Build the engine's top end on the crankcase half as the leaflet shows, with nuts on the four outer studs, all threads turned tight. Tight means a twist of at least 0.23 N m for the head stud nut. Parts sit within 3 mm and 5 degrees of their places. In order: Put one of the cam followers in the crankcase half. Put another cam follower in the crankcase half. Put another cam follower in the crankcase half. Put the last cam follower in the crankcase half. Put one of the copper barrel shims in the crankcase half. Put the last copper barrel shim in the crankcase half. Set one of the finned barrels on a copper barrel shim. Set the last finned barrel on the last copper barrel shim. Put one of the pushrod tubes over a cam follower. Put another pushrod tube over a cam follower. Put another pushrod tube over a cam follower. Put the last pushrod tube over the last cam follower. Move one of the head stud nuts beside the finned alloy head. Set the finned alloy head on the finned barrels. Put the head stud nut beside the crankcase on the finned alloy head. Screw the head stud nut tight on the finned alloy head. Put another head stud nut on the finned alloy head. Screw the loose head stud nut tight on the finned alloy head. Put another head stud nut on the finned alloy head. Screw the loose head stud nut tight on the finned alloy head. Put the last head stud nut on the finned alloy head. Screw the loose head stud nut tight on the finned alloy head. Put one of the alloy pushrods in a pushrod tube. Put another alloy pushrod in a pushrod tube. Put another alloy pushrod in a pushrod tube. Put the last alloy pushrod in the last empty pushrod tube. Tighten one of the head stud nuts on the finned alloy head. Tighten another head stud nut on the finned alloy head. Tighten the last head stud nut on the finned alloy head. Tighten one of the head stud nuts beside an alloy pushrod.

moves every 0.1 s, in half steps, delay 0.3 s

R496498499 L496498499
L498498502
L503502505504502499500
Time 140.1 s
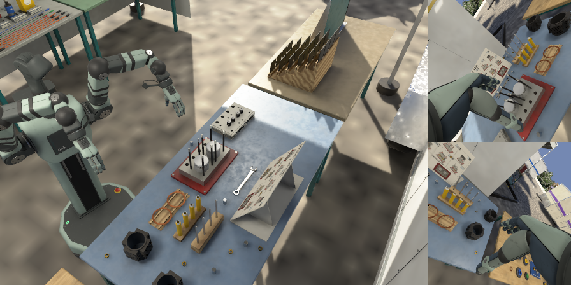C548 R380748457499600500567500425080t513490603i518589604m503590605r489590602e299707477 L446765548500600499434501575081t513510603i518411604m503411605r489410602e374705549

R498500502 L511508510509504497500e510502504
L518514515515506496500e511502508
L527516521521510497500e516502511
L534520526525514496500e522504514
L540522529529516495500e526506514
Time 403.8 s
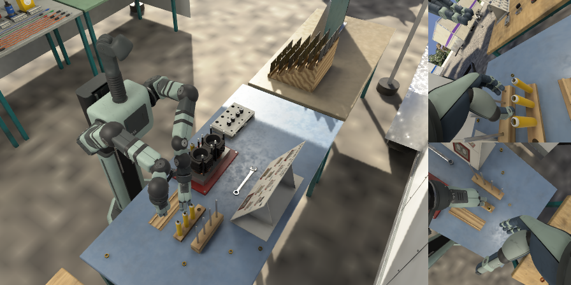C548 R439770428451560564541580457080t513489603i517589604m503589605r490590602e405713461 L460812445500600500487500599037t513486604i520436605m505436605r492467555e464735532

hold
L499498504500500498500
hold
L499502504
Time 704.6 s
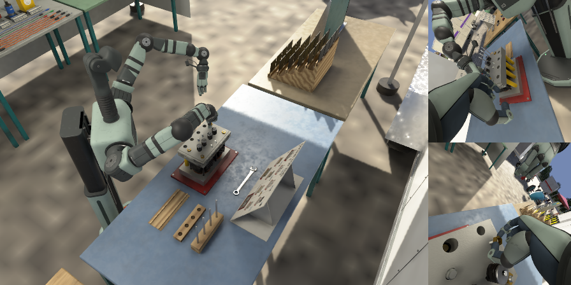C548 R490803560499600499520502598006t515525590i516551592m506538553r491536547e463726475 L477785603501600500503500600015t514480591i514442591m505463563r492466555e411716614

R498510498
hold
hold
hold
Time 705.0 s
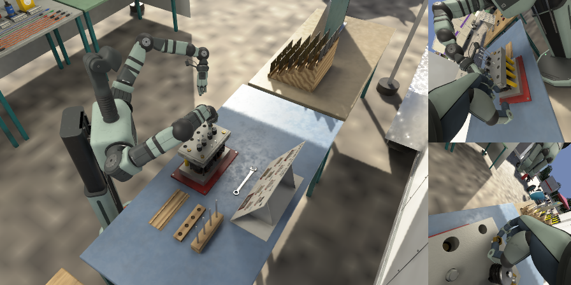C548 R489805560499600498520502598006t515525590i516551592m506538553r491536547e464727476 L477785603501600500503500600015t514480591i514442591m505463563r492466555e411716614

R501498496500540500500
R501500496502580500500
R498500498502592500500
R498500498500592500500
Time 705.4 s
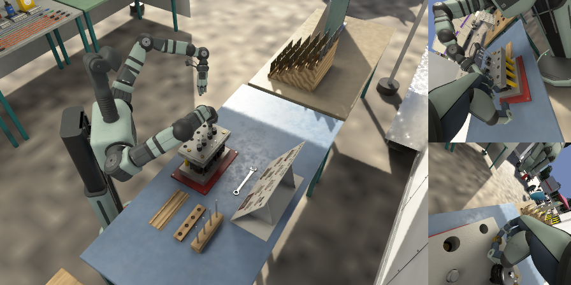C548 R490805560499600498532502595006t515525590i516551592m506538553r491536547e463726477 L477785603501600500503500600015t514480591i514442591m505463563r492466555e411716614

R498500498500592500500
R498500498500584500500t502507497i501493497
R498500498500552500500t500503499i500498499
R498500498500518500500t500499500i500501500
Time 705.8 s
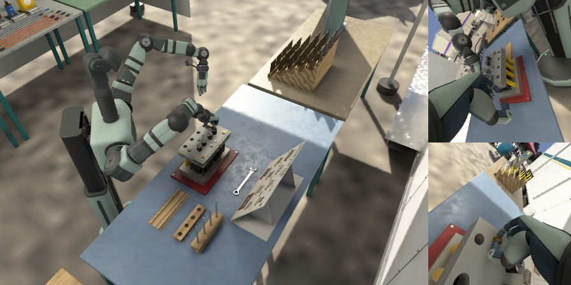C548 R490805560499600500586501551006t515525590i516550591m506538553r491536547e457723489 L477785603501600500503500600015t514480591i514442591m505463563r492466555e411716614

hold
Rt500499500i500501500
Rt500499500i500501500
Rt500497500i500503500
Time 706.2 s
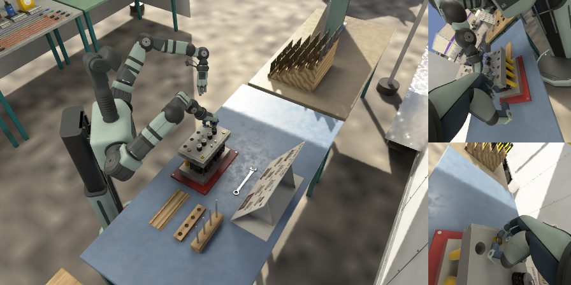C548 R490805559499600500596501529008t515524591i516551592m506538553r491536547e453724495 L477785603501600500503500600015t514480591i514442591m505463563r492466555e411716614

Rt499494501i499506500m500499503r500499502
Rt499495500m500500505r500499504
Rt500499500m500500505r500498505
Rm500500505r500499505
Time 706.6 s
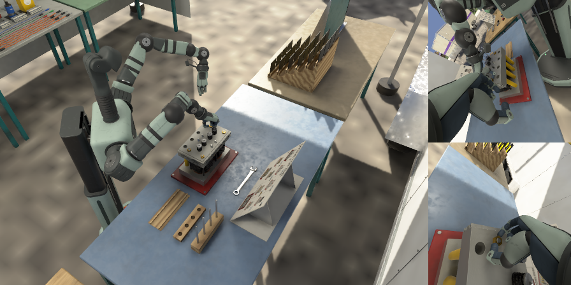C548 R490806560499600500595501530012t515521591i515554592m506537554r491536548e453724495 L477785603501600500503500600015t514480591i514442591m505463563r492466555e411716614

Rm500499504r500499504
Rt500501500
Rm500500502
hold
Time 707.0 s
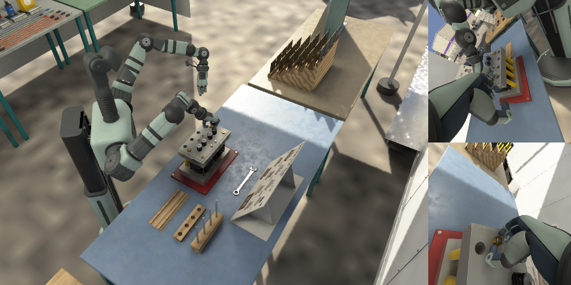C548 R490806560499600500595501530015t514520591i515558592m506537560r491534554e453724495 L477785603501600500503500600015t514480591i514442591m505463563r492466555e411716614

R498494498
R498474498e499494496 L499500492500492500500
R498450498e493484491 L500502488500482500500
R496434497 L503502484500472500500
R497428491 L503504482500466500500
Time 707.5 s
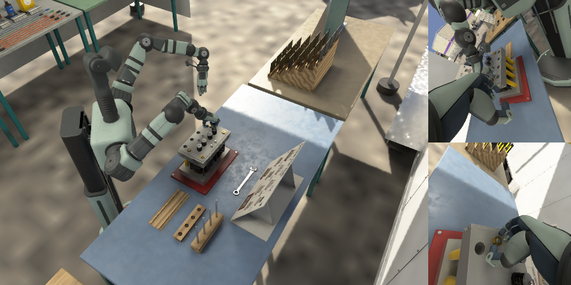C548 R490803560499600500595501530014t514520591i515558592m506537562r491533555e453723495 L477785603501600500500500600015t514480591i514442591m505463563r492466555e411716615

R505442458 L501504480502464500500
R513462421 L504506478502464500500
R519480398 L506506477500466498500
R522492392 L506504477500464498500e481504515
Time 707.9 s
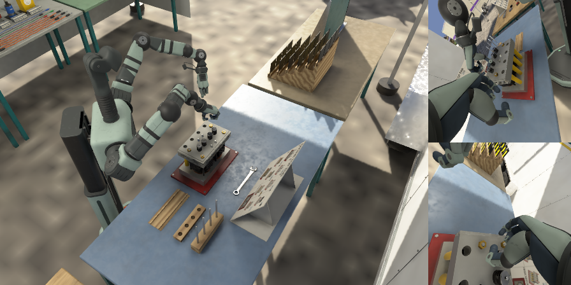C548 R490790556499600500595501530014t514520591i515558592m506537562r491533555e451715489 L478786600500600500476500597015t514480591i514442591m505463563r492466555e406715616

R520494394e516496405 L503504480500464500500
R517494395 L501506482500464500500
R518494393 L503506482500464500500
R518494391 L503504480500464500500
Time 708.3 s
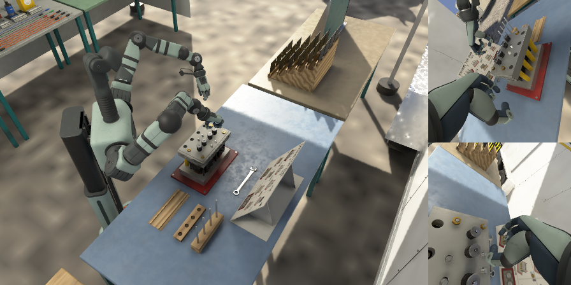C548 R495787533499600500595501530014t514520591i515558592m506537562r491533555e454711467 L480788595501600500451500587015t514480591i514442591m505463563r492466555e402715618

R520496392 L504504478500466500500
R520494394e488520405 L504506478500466500500
R519494398 L506506479500464498500
R516496401 L505504481500464498500
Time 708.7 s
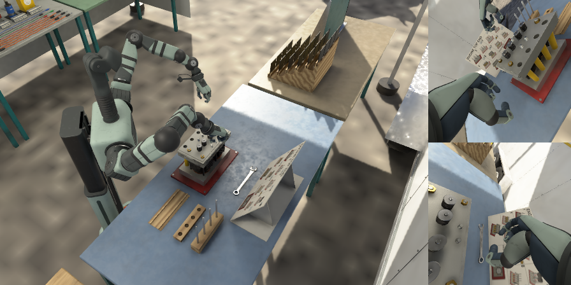C548 R499786510499600500595501530014t514520591i515558592m506537562r491533555e452712445 L481790591500600500429500570015t514480591i514442591m505463563r492466555e399714619

R513496421 L503504480500464500500
R507498446 L503506482500464500500
R502498474 L503506482500464500500
R501498494 L505506483500464500500
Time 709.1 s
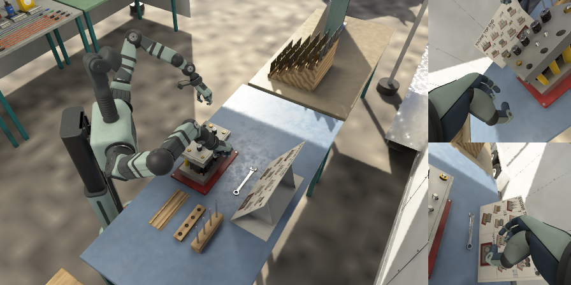C548 R503785490499600501595501530014t514520591i515558592m506537562r491533555e447717426 L482791587500600500412500548015t514480591i514442591m505463563r492466555e399712617

R500498500 L505506483500466500500
L503504480500466500500
L503504480500464500500
L503506480500464498500
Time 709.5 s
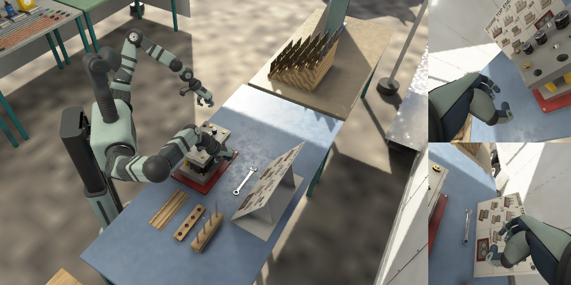C548 R504785487499600500595501530014t514520591i515558592m506537562r491533555e446718424 L483793583500600500402500522015t514480591i514442591m505463563r492466555e403708611

L503506480500464498500
L503504480500464500500
L503506480500464500500
L503506482500464500500
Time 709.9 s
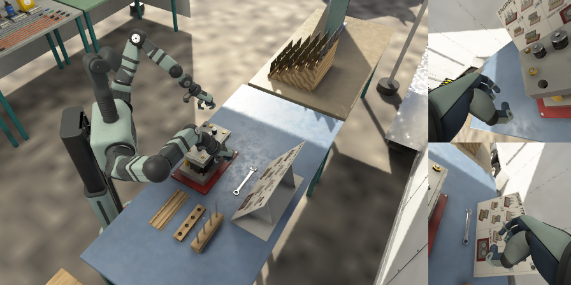C548 R504785486499600500595501530014t514520591i515558592m506537562r491533555e446718424 L485794579501600500400501494015t514480591i514442591m505463563r492466555e408704602

L503504480500464500500
L503504480500464500500
L503506482500464500500
L505506483500464500500
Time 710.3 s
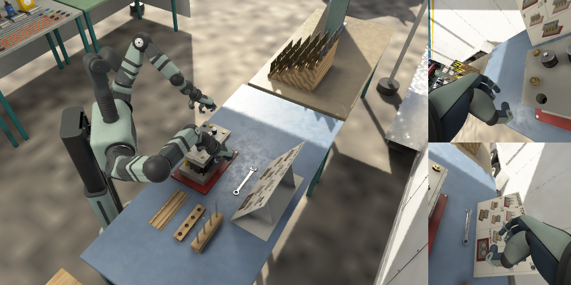C548 R504785486499600500595501530014t514520591i515558592m506537562r491533555e446718424 L486796574500600500406500467015t514480591i514442591m505463563r492466555e415701590

L503506482500464500500
L503506482500464500500
L503506480500464500500
L503506482500464500500
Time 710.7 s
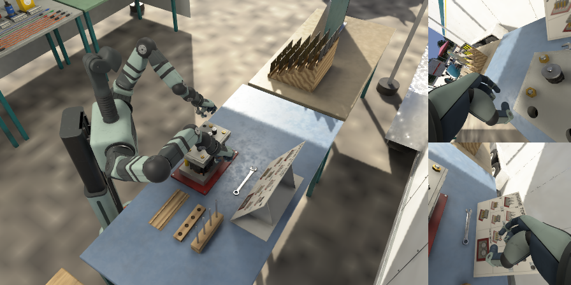C548 R504785486499600500595501530014t514520591i515558592m506537562r491533555e446718424 L487797570500600500418500442015t514480591i514442591m505463563r492466555e421702577

L503506482500464500500
L503506484500464500500
L505506485500464500500
L503506482500466500500
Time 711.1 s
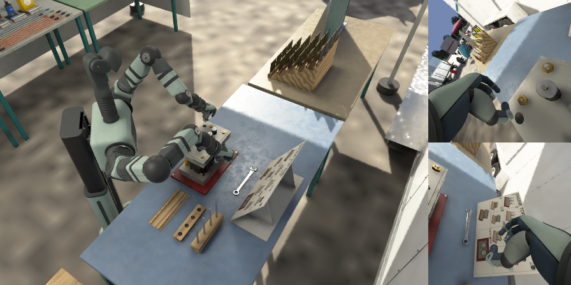C548 R504785486499600500595501530014t514520591i515558592m506537562r491533555e446718424 L488799566499600500438499422015t514480591i514442591m505463563r492466555e427705567

L503506482500466500500
L503504484500468500500
L500504490500474500500
L499502494500482500500
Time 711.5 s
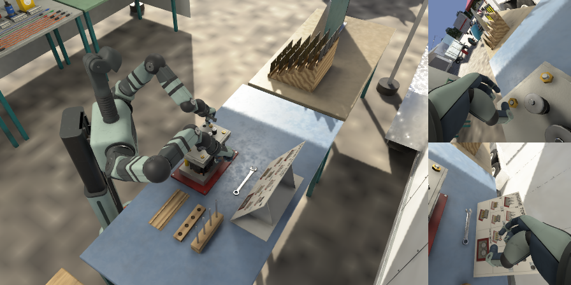C548 R504785486499600500595501530014t514520591i515558592m506537562r491533555e446718424 L490800562499600500461500408015t514480591i514442591m505463563r492466555e432710558

L498502498
hold
hold
hold
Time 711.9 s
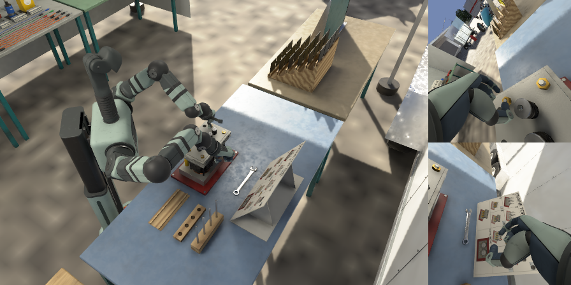C548 R504785486499600500595501530014t514520591i515558592m506537562r491533555e446718424 L490801560499600500475500403015t514480591i514442591m505463563r492466555e434714554

hold
R497498504 L497498504
L497498506
hold
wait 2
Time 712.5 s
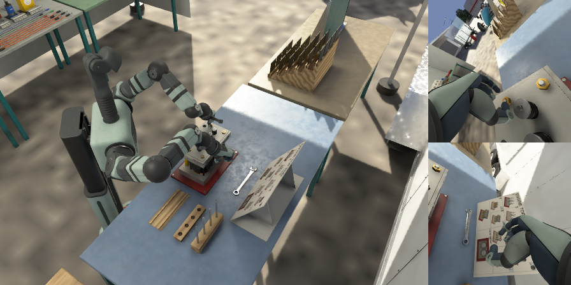C548 R504785487499600500595501530014t514520591i515558592m506537562r491533555e446718424 L490801560499600500474500403015t514480591i514442591m505463563r492466555e434714554

L496508501
L494518501500498498500
L494520501
L494518499
L496510499
